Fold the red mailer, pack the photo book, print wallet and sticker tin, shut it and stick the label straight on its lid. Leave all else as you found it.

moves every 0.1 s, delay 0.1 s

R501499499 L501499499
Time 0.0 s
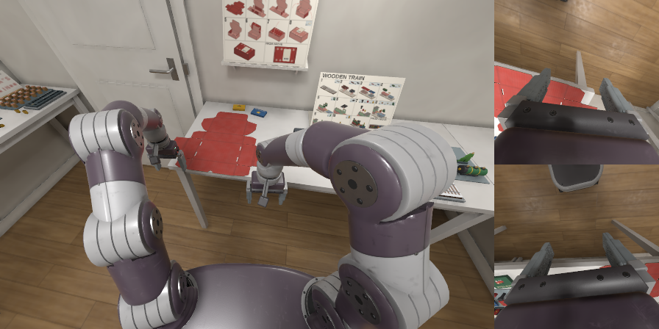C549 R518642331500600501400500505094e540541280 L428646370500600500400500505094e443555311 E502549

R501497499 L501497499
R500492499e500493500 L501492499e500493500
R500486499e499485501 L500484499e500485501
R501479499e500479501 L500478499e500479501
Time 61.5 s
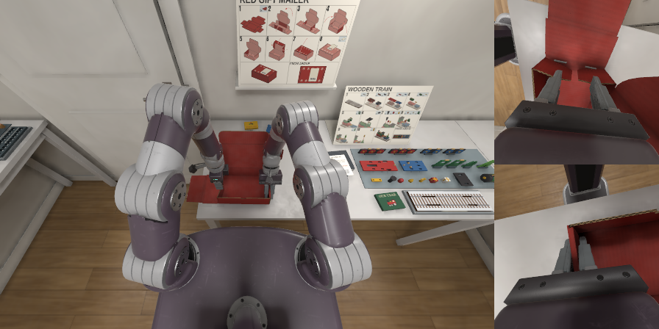C558 R527699331499587451400500502014e533585334 L474687345501600501499499600054e468564321 E500557

R502512498
R502512498
R502512497
L499509498
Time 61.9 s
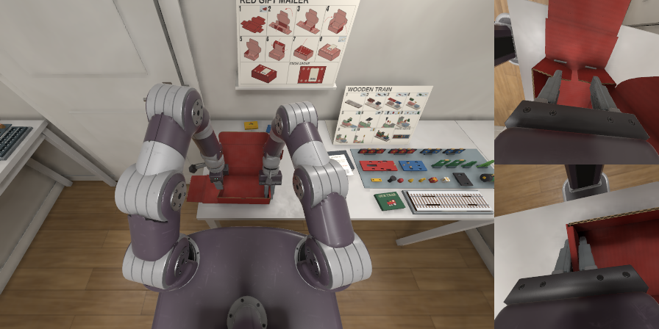C558 R527700332499589454400500501014e533585335 L474687345501600501499499600055e468564322 E500557

hold
hold
hold
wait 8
L499501498
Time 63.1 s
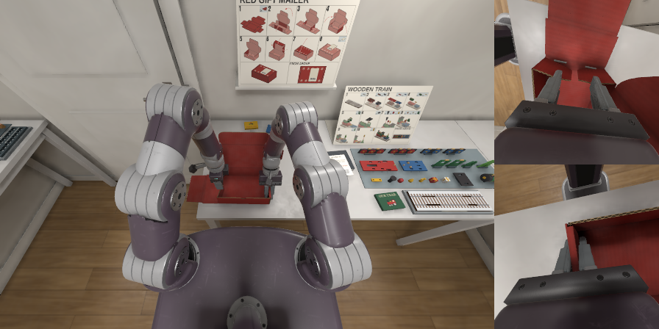C558 R527700332499589454400500501014e533585334 L474687345501600501499499600054e468564322 E500557

L498493497498499501494
L493481495499495500500
L486472493499488500485
L473480491499477500500
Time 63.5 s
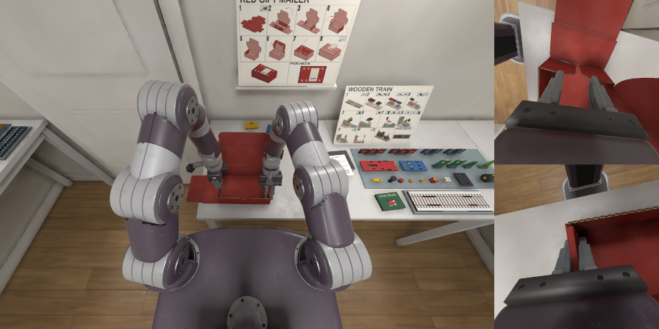C558 R527700332499589454400500501014e533585334 L471682343501600500494500600035e467561319 E500557

R501508496 L463493490499469501488
L459502491499465501500
L460505491500464501492
L462508491500463501500
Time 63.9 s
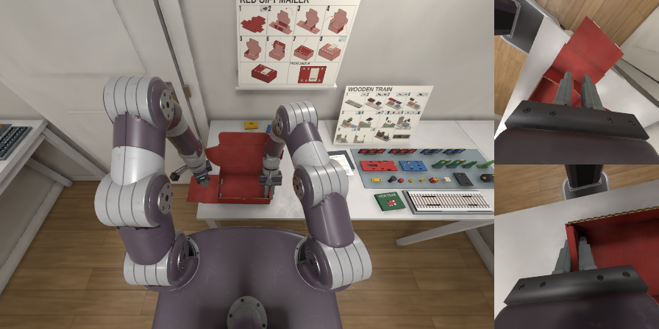C558 R527700332499589454400500501014e533585334 L456679339501600500451501587013e457556315 E500557

L464511492499463501495
L467513493499464501500
L467515494500464501500
L468519494500464501500
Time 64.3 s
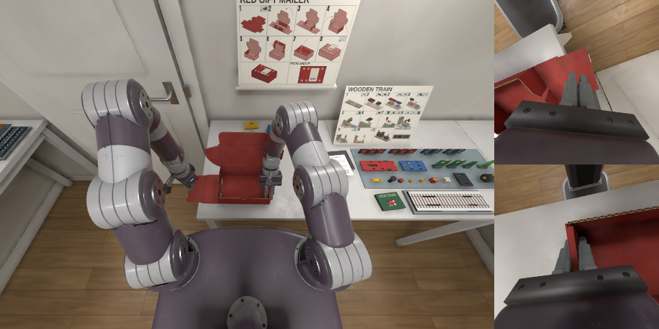C558 R527701332499589454400500501014e533585334 L441683336501600499413501550007e446559316 E500557

L469524494500465501493
L476535495500472501500
L484543497500481501500
L492538499500490500500
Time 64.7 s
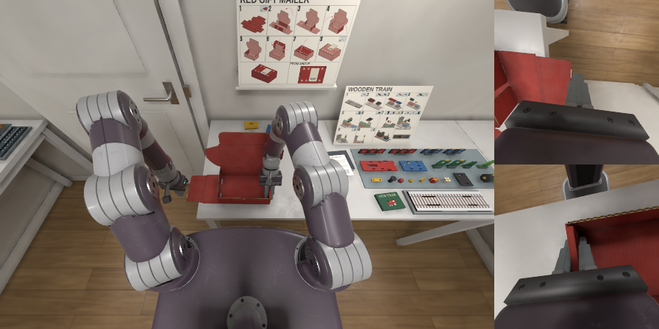C558 R527701332499589454400500501014e533585334 L430696333500600499400501507000e435568320 E500557

L498525500
Re500513506 L500512500e499513501
Le501505497
hold
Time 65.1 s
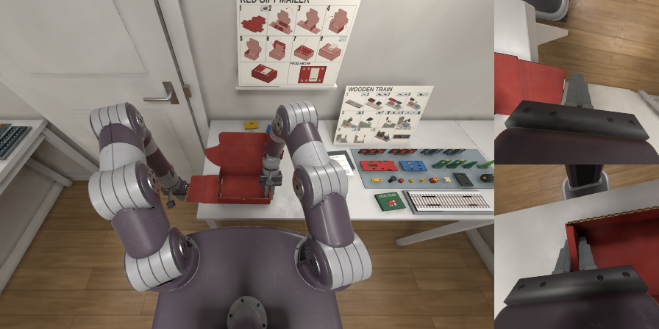C558 R527700332499589454400500501014e533585334 L428705333500600499400500502000e431578324 E500557

hold
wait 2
L501500500
hold
hold
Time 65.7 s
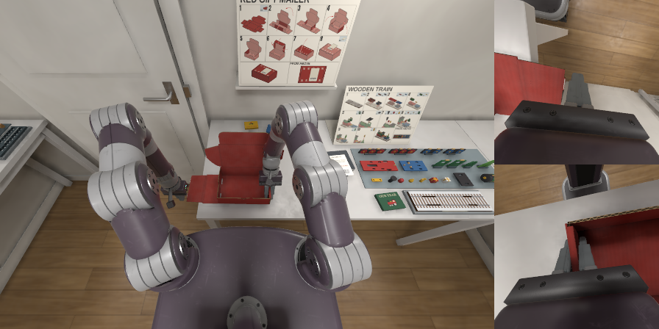C558 R527700332499589454400500501014e533585334 L428705333500600499400500502000e431578324 E500557

L501500500
L502499500
L503498500
Re500513506 L505499500e505500497
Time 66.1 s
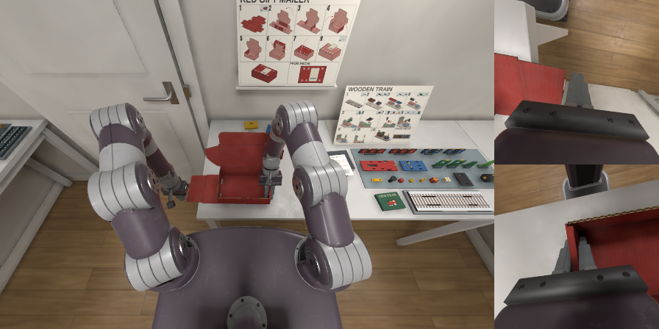C558 R527700332499589454400500501014e533585334 L428705333500600499400500502000e432578324 E500557

Re500513506 L506500500e506501496
L506500501e505501498
Re500513506 L506499501e506500498
L507499501e506500499
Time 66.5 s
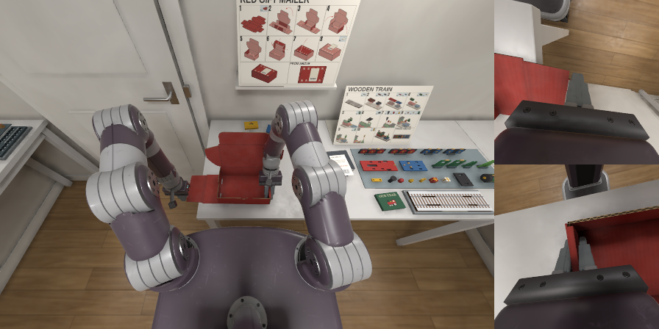C558 R527700332499589454400500501014e533585334 L430705333501600499400501502000e433578323 E500557

L507500500e505500499
L500500500e500501500
Le499500499
hold
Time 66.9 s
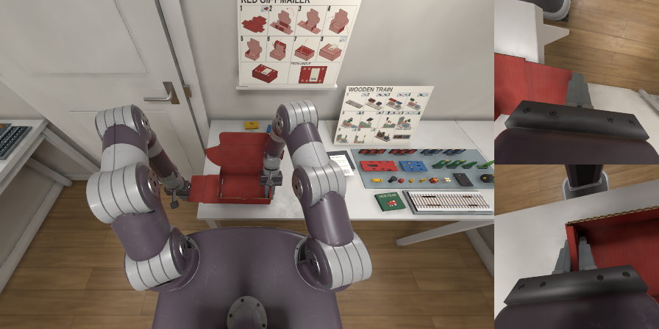C558 R528701332499589454400500501014e534585334 L432705333500600500400500502000e435579323 E500557

hold
hold
hold
L502500501
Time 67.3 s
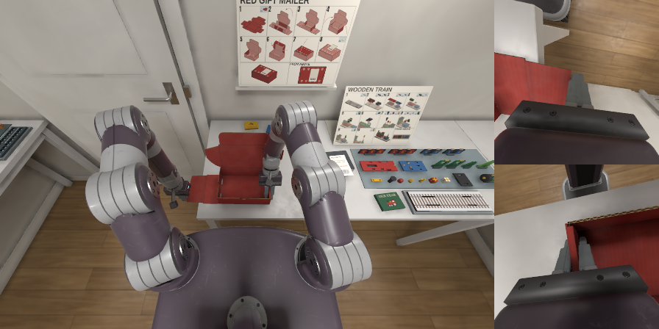C558 R527701332499589454400500501014e533585335 L431705333501600499400501502000e434579323 E500557

L504499501
L504492501
L506485500
L509478500e510481489
